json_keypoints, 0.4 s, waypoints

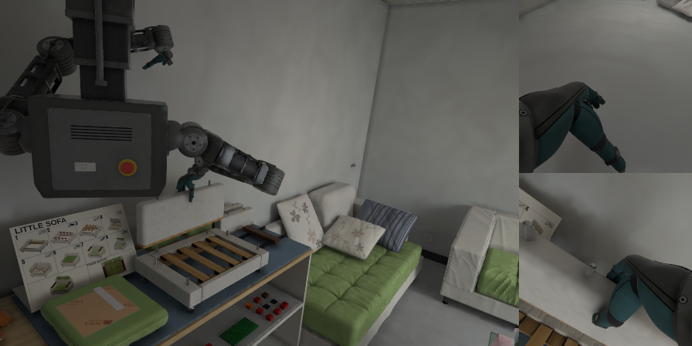R 449 -278 336, -1 0 -100, 83 56 -1, 53, tips 15 13 124, 21 80 125, 4 80 125, -12 81 122. L 529 -138 911, 67 51 -54, -71 65 -27, 96, tips 15 12 123, 21 -106 124, 4 -106 125, -13 -107 122. Base. Camera -1055 -117 864, 92 -31 -25, -30 -95 9
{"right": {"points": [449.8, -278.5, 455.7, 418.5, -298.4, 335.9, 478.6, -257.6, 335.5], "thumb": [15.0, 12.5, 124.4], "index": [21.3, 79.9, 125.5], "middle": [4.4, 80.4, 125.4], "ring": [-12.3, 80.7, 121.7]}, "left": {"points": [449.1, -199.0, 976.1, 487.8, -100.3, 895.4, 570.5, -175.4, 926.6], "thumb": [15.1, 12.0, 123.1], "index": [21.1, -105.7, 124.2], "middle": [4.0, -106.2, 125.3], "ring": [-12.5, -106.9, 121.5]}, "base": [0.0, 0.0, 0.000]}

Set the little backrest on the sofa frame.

{"right": {"points": [448.4, -279.2, 447.7, 423.6, -294.9, 327.8, 471.1, -262.6, 327.5], "thumb": [15.6, 38.4, 119.4], "index": [20.9, 65.9, 123.4], "middle": [4.9, 73.4, 124.3], "ring": [-12.8, 76.5, 120.7]}, "left": {"points": [449.2, -199.5, 976.7, 488.1, -100.9, 895.9, 570.7, -175.9, 927.3]}, "base": [0.1, -0.1, 0.000]}
